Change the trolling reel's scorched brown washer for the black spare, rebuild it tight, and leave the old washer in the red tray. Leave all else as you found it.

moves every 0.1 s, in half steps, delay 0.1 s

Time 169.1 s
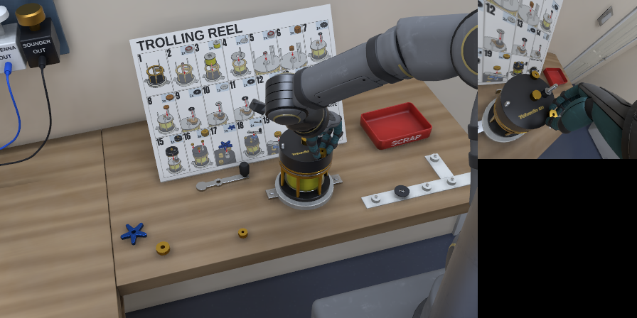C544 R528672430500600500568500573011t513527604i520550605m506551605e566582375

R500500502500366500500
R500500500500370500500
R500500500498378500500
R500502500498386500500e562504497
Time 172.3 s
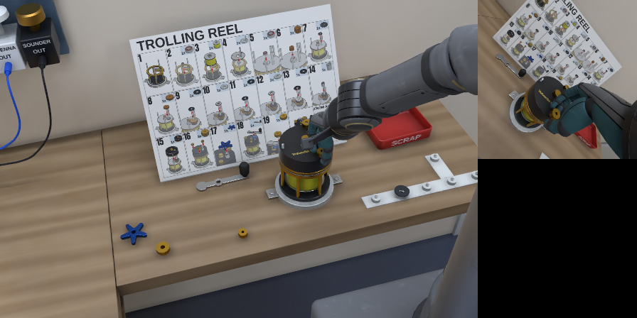C544 R528672429500600499494501600022t513522604i520557605m507556606e570575356

R505494509502642500500
R503498504500644500500e480548610
R500502500500644498500
R502504498500644498500t499501500i500498500m500499500
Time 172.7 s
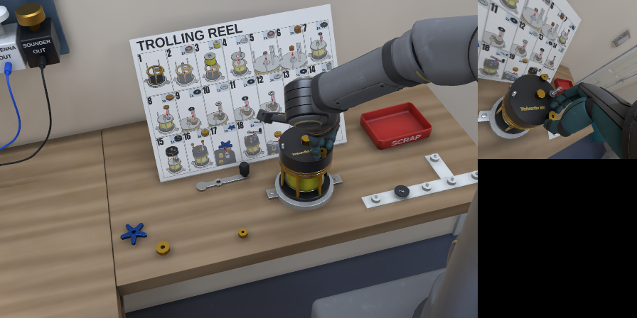C544 R528671430498600501569501572022t513522604i520557605m506556605e567581372

R502504498498642498500t499504500i500495500m500495500e455568592
R501502496498640498500
R499502496496604499500t500504500i500495500m500495500
R500502498498560498500t500503500i500495500
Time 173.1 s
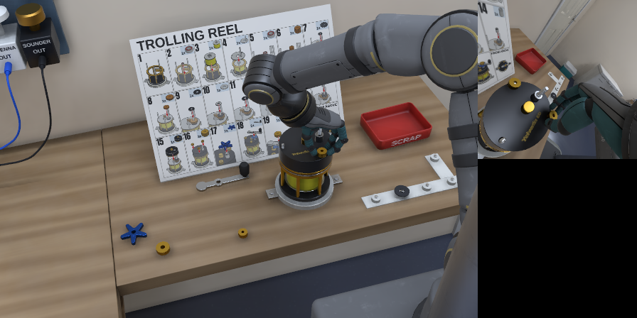C544 R529672430499600501600500501015t512525604i520552605m506553605e560591385

Rt500501500i499499500m500499500
Rt501506498i499497499m499496498
Rt502512496i498495498m499494497
Rt502513496i499494498m499493497
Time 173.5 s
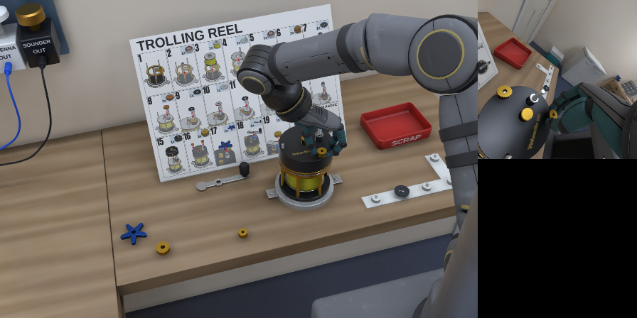C544 R528672430500600500600500492012t512527604i520551605m505552605e559593386

R502500500500482500500t502513496i499492497m500492497
R502500500500442500500e517476477
R502498500500400500500
R500498500500374500500t500513496i498494498
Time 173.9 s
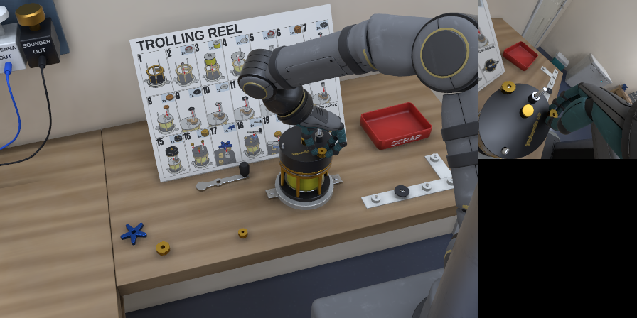C544 R529672430500600500598500518011t514527604i521550605m506551605e561589383

R500498500500364500500e543438423
R500498500500362500500
R500498500500360500500
R500500500500362500500
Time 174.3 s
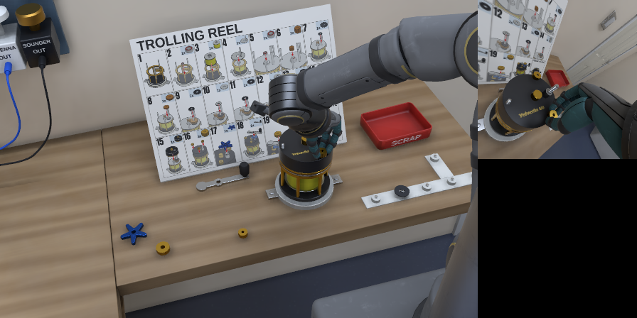C544 R528672430499600500556500583011t513527604i520550605m506551605e568579369

R502500500500366500500
R502500500500374500500
R502500500500384500500e525492464
R502502500500394500500
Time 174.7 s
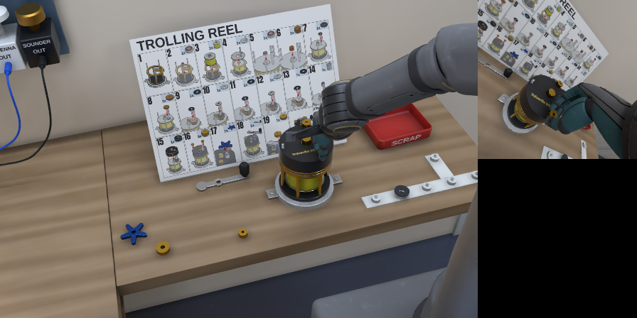C544 R529672429501600499483501599011t513528604i520551605m506551605e570574355

R500500502500400502500
R501498504501402504500e685576575
R501496504501400504500e703620585
R501496504500390502500e677652585
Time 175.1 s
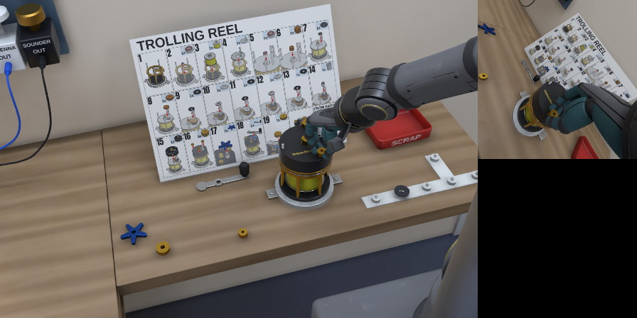C544 R529672429501600500432501573011t513528604i520550605m506551605e595584365

R501498504498380502500t499512496e637674589
R501498504496370503500
R500500502496364503500
R500500502496360503500
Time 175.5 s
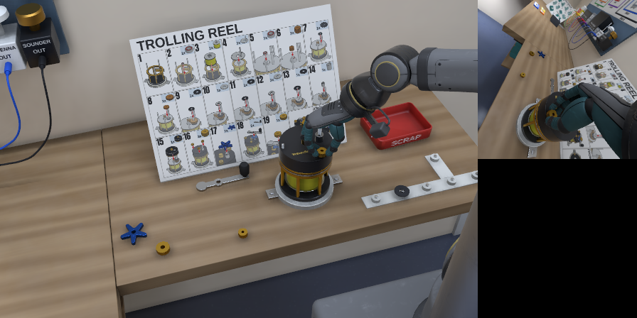C544 R529672430501600501400501510011t514528604i520551605m506551605e613611380

R498500502498360500500
R498500500496360501500e416572589
R498500500496370501500
R498500500496408501500
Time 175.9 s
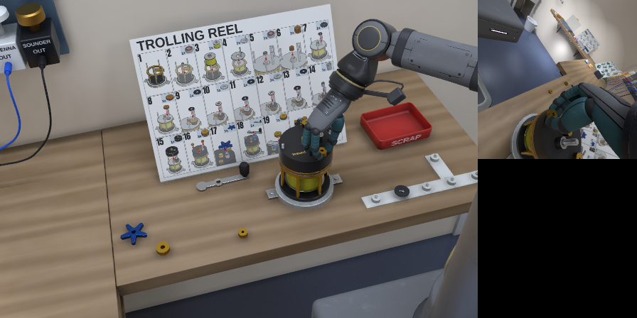C544 R529672430500600501424501435011t514528604i520551605m506551605e603625394

R498500500498460498500t498509497i499495498m499496498
R500500500498532498500t499503499i500498499m500499499
R500500500498590498500t500499500i500501500m500501500
R500500500498628500500t500499500i500501500m500501500e587462430
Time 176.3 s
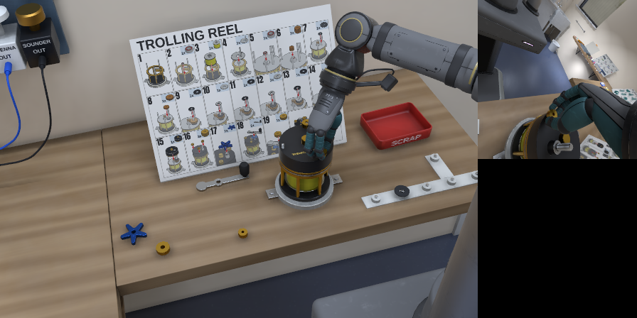C544 R529672430500600501424501435013t513527604i520552605m506552605e603625394

R500498500498640500500t500498500i499502500m500502500
R500498500498644502500t500498500i500502500m500502500
R500500498498642502500t500497500i500503500m500503500
R500502498499638504500e470346405
